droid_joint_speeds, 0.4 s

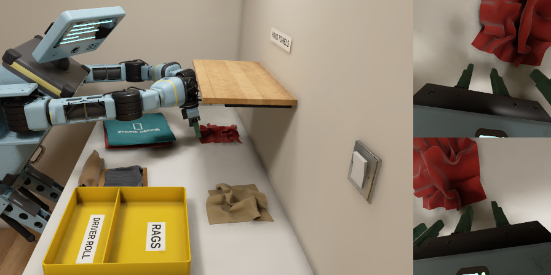R joints 130 -1 -93 51 84 -81 -127, 685 8 47, 27 1 -96, 0 -100 -1, 42. L joints 125 22 -84 69 81 -90 47, 665 145 40, 15 1 -99, 0 -100 -1, 39. Torso joints 278. Base. Camera 534 -1447 661, 12 91 -40, 99 -11 5

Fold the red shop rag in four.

[-0.10, -0.37, 0.04, -0.76, 0.03, 0.03, -0.39, 0.64, -0.01, 0.03, 0.02, -0.14, -0.01, 0.01, -0.17, 0.68, 0.000, 0.000, 0.001, 0.000]
